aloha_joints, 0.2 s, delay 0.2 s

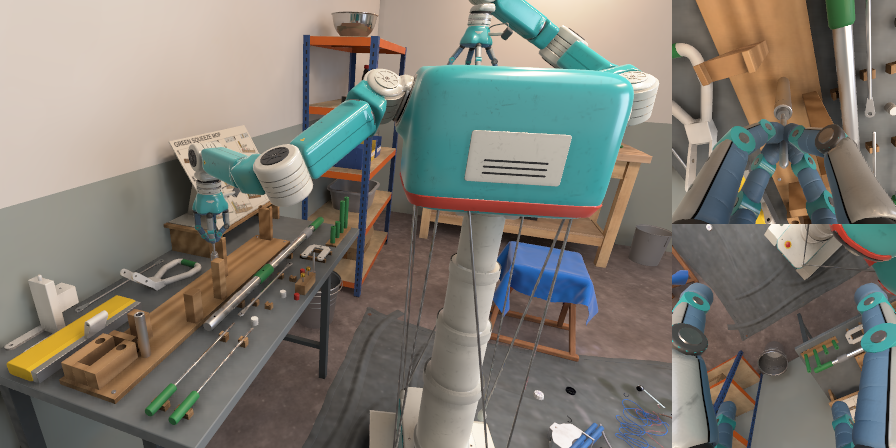R joints 110 20 -45 93 113 -115 17, 290 23 579, 0 0 -100, 0 100 0, 126, tips 0 -73 123, 72 0 123, 0 72 123, -72 0 123. L joints -53 37 54 99 63 -90 60, -28 685 161, -1 1 -100, 29 -96 -1, 1, tips 0 7 123, 7 0 123, 0 -8 123, -7 0 123. Torso joints 562. Base. Camera -920 296 584, 93 7 -37, 9 -99 4
[-0.921, 0.639, 0.939, 1.732, 1.102, -1.567, 1.048, 0.01, 0.000, 0.007, 0.123, 0.007, 0.000, 0.123, 0.000, -0.008, 0.123, -0.007, 0.000, 0.123, 1.921, 0.342, -0.784, 1.622, 1.971, -2.005, 0.288, 1.00, 0.000, -0.073, 0.123, 0.072, 0.000, 0.123, 0.000, 0.072, 0.123, -0.072, 0.000, 0.123, 0.562, 0.000, 0.000, 0.000]

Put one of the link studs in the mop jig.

[-0.918, 0.637, 0.935, 1.729, 1.099, -1.563, 1.046, 0.00, 0.000, 0.000, 0.119, -0.006, 0.002, 0.116, 0.000, 0.002, 0.118, 0.006, 0.002, 0.115, 1.921, 0.342, -0.784, 1.622, 1.971, -2.005, 0.288, 1.00, 0.000, -0.073, 0.123, 0.072, 0.000, 0.123, 0.000, 0.072, 0.123, -0.072, 0.000, 0.123, 0.562, 0.000, 0.000, 0.000]
